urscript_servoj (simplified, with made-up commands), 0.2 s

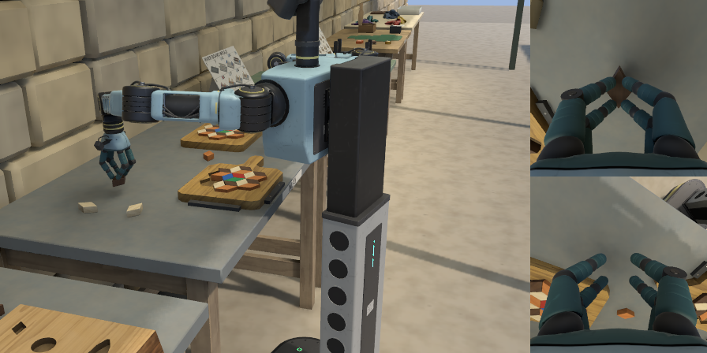R joints 67 87 -67 116 -90 91 76, 393 -389 115, 0 0 -100, -67 74 1, 31, tips 18 -24 131, 19 23 131, -19 24 131, -19 -24 131. L joints 94 31 -106 65 -81 78 45, 589 213 68, 0 0 -100, 98 22 0, 7, tips 19 12 130, 19 -11 130, -19 -10 130, -19 11 130. Torso joints 709. Base. Camera -699 1342 672, 52 -78 -35, -84 -55 -1
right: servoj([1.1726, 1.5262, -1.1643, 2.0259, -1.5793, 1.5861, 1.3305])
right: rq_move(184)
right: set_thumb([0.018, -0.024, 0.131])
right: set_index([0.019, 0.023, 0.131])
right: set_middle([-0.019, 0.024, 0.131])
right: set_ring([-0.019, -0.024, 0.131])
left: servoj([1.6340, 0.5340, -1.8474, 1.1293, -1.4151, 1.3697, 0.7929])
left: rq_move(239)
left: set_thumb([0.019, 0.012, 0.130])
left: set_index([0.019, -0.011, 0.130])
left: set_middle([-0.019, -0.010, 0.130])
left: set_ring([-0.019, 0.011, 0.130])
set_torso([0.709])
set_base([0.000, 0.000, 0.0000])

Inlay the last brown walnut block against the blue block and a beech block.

right: servoj([1.1726, 1.5250, -1.1644, 2.0248, -1.5800, 1.5865, 1.3306])
right: set_index([0.019, 0.024, 0.131])
right: set_ring([-0.019, -0.023, 0.131])
left: servoj([1.6866, 0.5918, -1.8304, 1.3432, -1.4315, 1.4012, 0.6161])
left: rq_move(255)
left: set_thumb([0.019, 0.005, 0.127])
left: set_index([0.019, 0.001, 0.125])
left: set_middle([-0.019, 0.000, 0.125])
left: set_ring([-0.019, -0.001, 0.125])
